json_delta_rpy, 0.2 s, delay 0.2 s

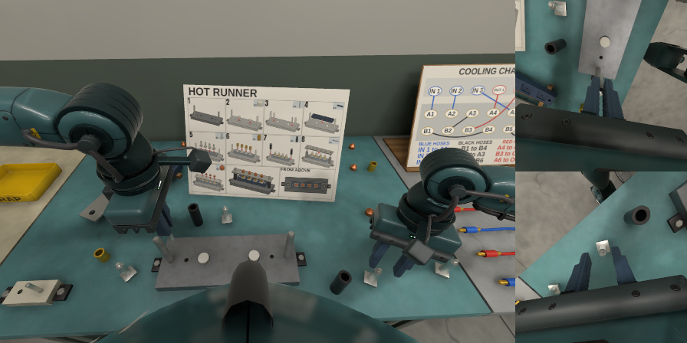R 265 -251 89, -18 8 -98, 42 91 0, 33. L 312 151 172, 0 1 -100, -100 -1 0, 7. Base. Camera 111 -3 504, 70 -2 -71, -3 -100 0

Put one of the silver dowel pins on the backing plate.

{"left": {"position": {"x": 0.0, "y": 0.0, "z": -27.8}, "grip": 0.00}}
